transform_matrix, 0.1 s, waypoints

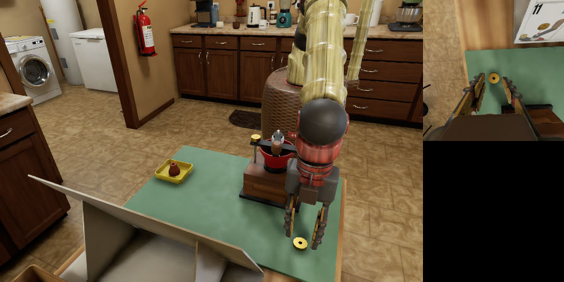R 809 86 902, 0 0 -100, -5 -100 0, 43. Camera 1267 78 1399, -79 -35 -51, -38 93 -5
matrix: 0.999 -0.049 0.001 0.809 -0.049 -0.999 0.002 0.086 0.001 -0.002 -1.000 0.902; gripper: 0.043

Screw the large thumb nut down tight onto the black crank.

matrix: 0.999 -0.045 0.003 0.809 -0.045 -0.999 0.002 0.086 0.003 -0.002 -1.000 0.887
